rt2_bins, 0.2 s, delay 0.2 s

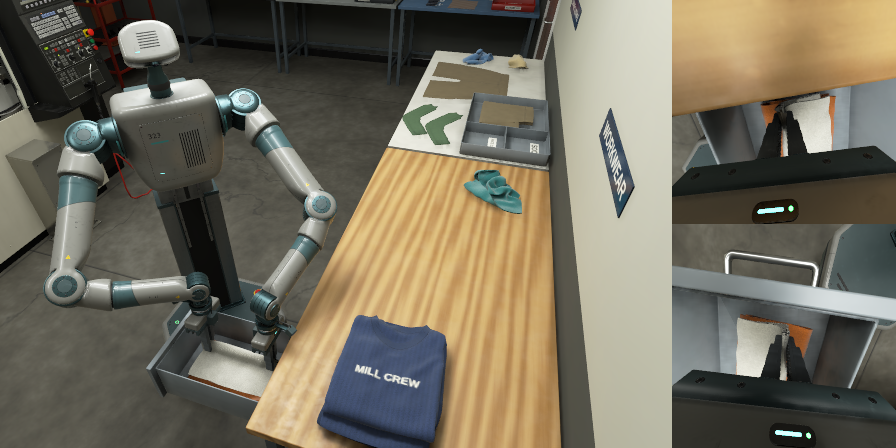R 466 -94 697, 8 -7 -99, -70 71 -11, 9. L 627 66 696, 7 -7 -99, 70 -71 10, 10. Base. Camera 1462 -89 1941, -70 33 -63, 44 90 -2

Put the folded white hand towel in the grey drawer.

0 128 129 127 130 130 128 241 127 129 128 130 128 130 241 128 128 128
